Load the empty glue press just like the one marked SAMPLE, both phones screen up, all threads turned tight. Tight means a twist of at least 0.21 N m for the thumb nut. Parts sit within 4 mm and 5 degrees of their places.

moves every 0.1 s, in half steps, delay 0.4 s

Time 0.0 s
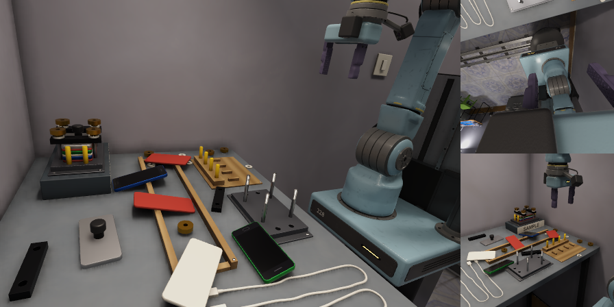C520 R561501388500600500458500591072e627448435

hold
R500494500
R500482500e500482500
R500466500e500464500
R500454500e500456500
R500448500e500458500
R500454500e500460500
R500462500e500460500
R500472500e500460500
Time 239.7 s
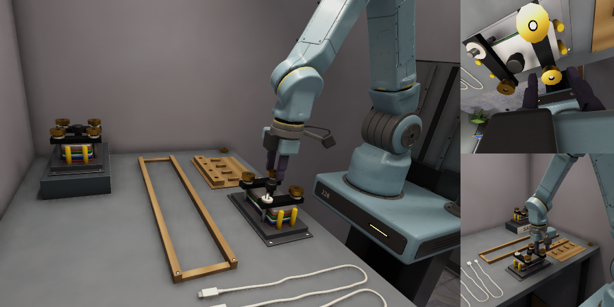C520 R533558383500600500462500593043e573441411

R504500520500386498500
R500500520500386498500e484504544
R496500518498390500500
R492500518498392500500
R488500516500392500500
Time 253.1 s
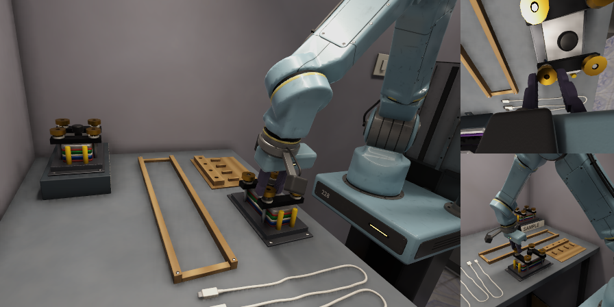C520 R521556361491598520591500542029e579451379

R498500512500586500500
R500500514500600500500
R502500512500596500500
R502500508500560502500
R500500502500520502500
R500500500500504500500
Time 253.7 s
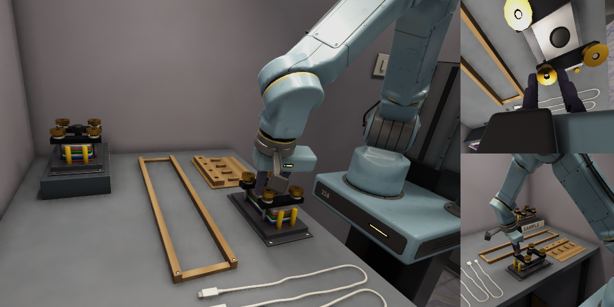C520 R521556362498598521599500512029e579453376

hold
R500500500
R500500500500500500514
hold
hold
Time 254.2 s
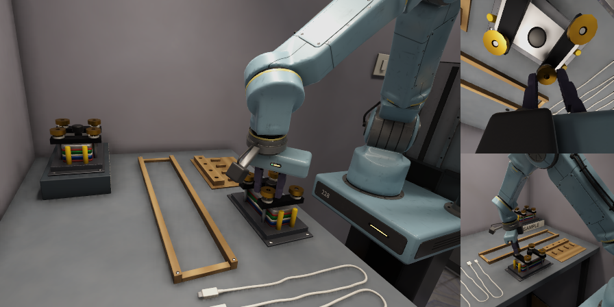C520 R521556364507598520594500466029e578455374

hold
R500500500500496500500
R494500500500482500500
R488500498500462500500
R490500490494432500500
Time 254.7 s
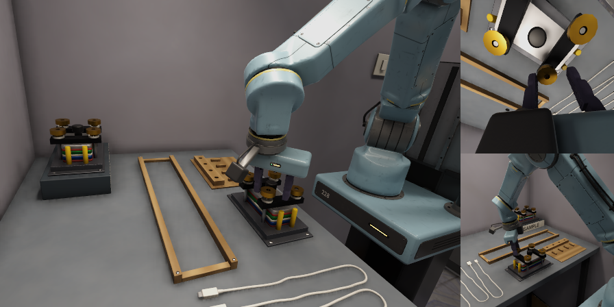C520 R521556364507598520594500466043e578455374

R498500482488404500500
R506502480486390498500
R508502482488390494500
R510502484490392492500
R514502486490394490500
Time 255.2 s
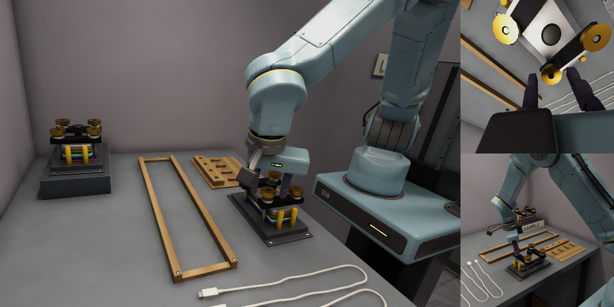C520 R520557363501598520600500495043e577454376

R518502488492396488500
R518500494496396488500
R518500498498392490500
R520500500500390494500
R520500504500390498500
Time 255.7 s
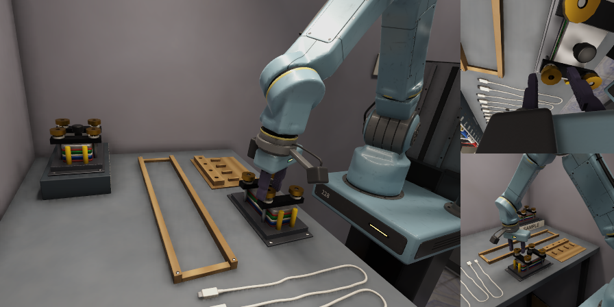C520 R522557358494600504555500584043e573449388

R518500508500390500500
R514500514500392500500
R512500516500390498500e480498542
R510500518500390498500
R506500520500390500500
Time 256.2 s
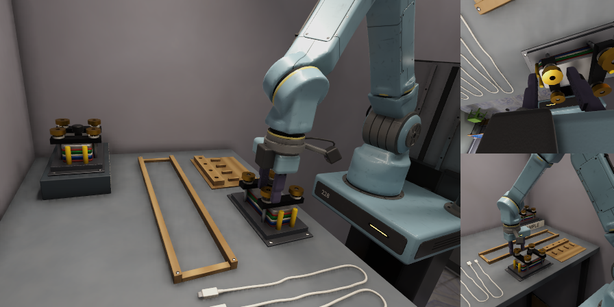C520 R527557358500600500456500590043e567447398

R502500518498390500500
R498500518498392498500
R492500520500390500500
R488500516500390500500
R486500512500394500500
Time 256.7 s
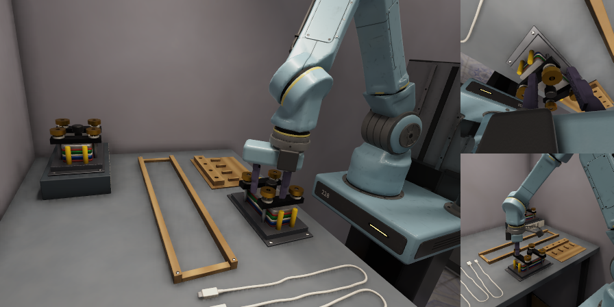C520 R530557362500600500400500506043e563447408

R482502510500394500500
R484500508500396500500
R482500504500394498500
R482500500500396498500
R482502496498394500500e462530532
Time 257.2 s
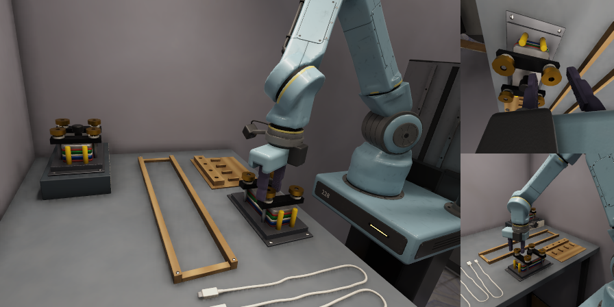C520 R528557367500600500445500416043e556449418

R488502492498414500500e460534534
R496500488500448500500e472524518
R502500488500476500475e490510500
hold
hold
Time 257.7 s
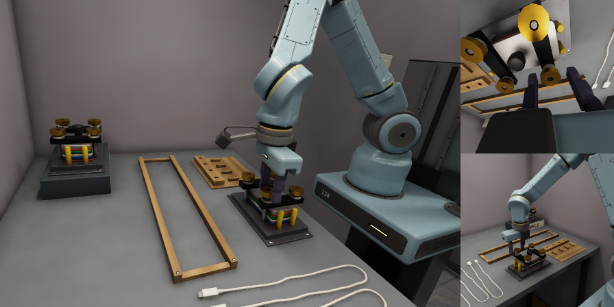C520 R523557367500600500541500409043e548455427

hold
hold
hold
hold
hold
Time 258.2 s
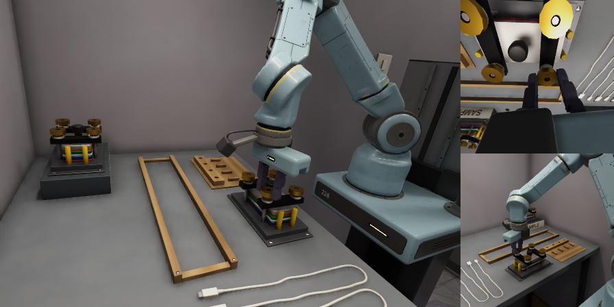C520 R522557366500600500563500423028e544458429

R506500500500544500500
R512500502500588500500
R514500500500604500500
R514500500500606500500
R514500498500606500500
R514500496500608500500
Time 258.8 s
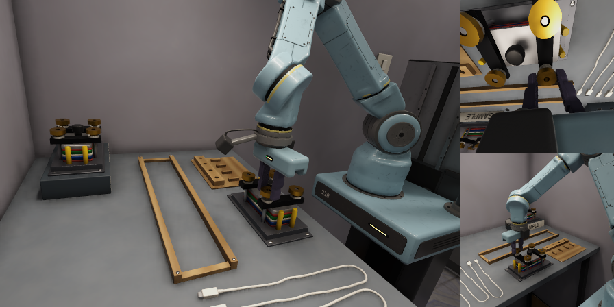C520 R523557366500600500544500410027e545457428

R512500492500610500500
R512500490500610500500
R510500490500608500500
R508500488500610500500e520492470
R506500486500610500500
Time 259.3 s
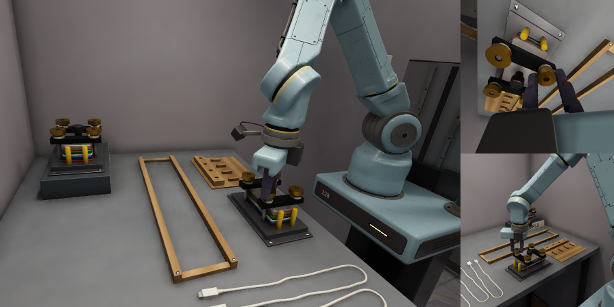C520 R527557366500600500439500421027e554451419

R502500486500612500500
R500500486500616500500
R498500488500614500500
R494500488500616500500
R492500490500616500500
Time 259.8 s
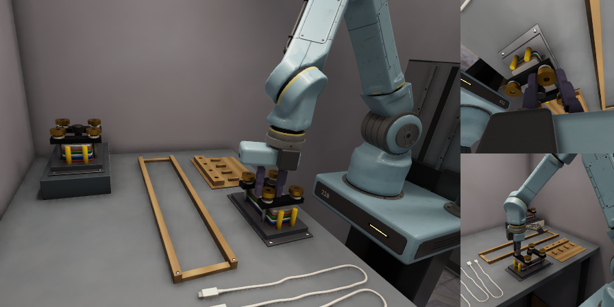C520 R528557363500600500400500501027e559448412

R492500492500614500500
R490500494500614500500
R490500498500616500500
R490500500500616500500
R490500502500614500500
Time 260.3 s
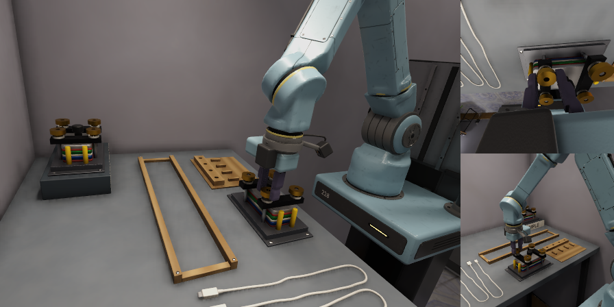C520 R526557360500600500455500589027e564448403

R492500506500614500500e512502478
R492500508500616500500
R494500508500616500500
R498500510500616500500
R500500510500614500500
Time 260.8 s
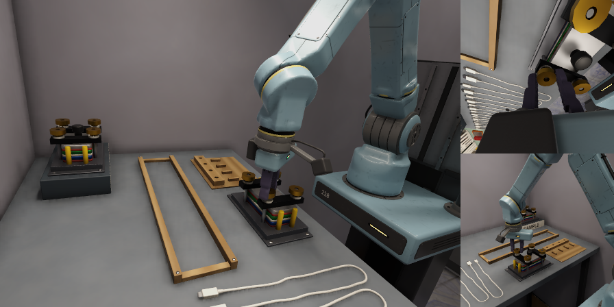C520 R522557360500600500566500575027e569448394

R502500510500616500500
R506500510500616502500
R508500510500616502500
R510500508500616500500
R510500506500598500500e522504476
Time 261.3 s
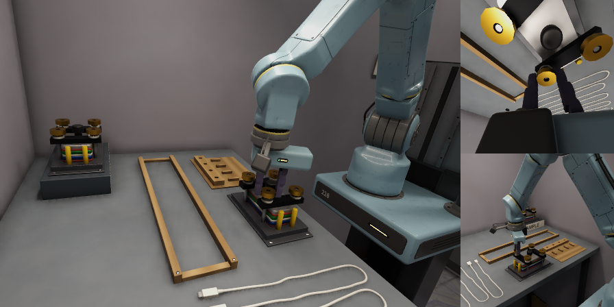C520 R521557363500600500599500487027e573449388

R506500502500554502500e512502490
hold
hold
R500500498500500500516
hold
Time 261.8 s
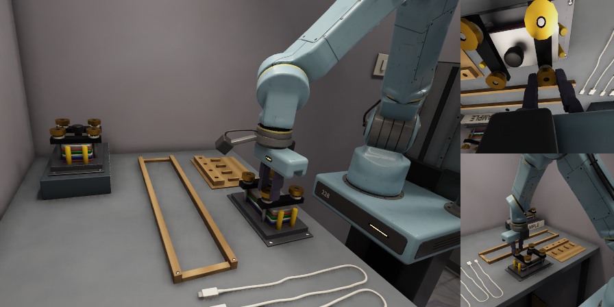C520 R523557366500600500545500411027e580450380

hold
hold
hold
R496500502500486500500
R490498508500466500500
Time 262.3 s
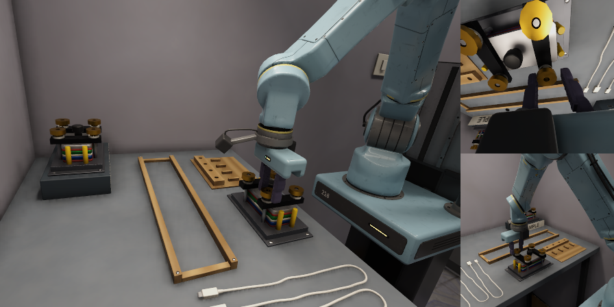C520 R523557366500600500543500410040e580450380

R486498504500434500500
R484500494500406500500
R486500484500392500500
R492500482500388500500
R496500480500386500500
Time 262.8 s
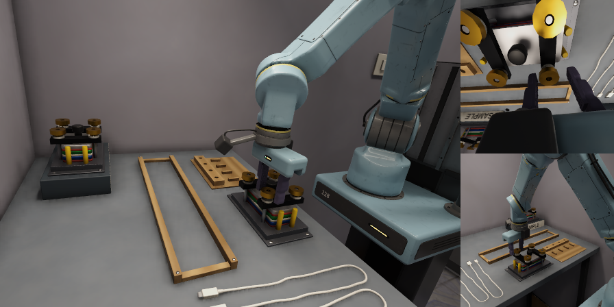C520 R522557367500600500559500419043e579450381

R500502480500386498500
R504500480500388498500
R508500482500386500500
R512500484500390500500
R516500486500390500500
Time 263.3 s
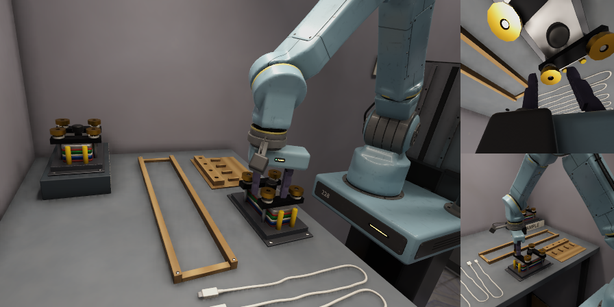C520 R520557362499600500599501510043e573449388

R518500490500386500500
R520500496500388500500
R520500500500386498500e484496534
R520500504500386498500e482496534
R518500508500388500500e486496532
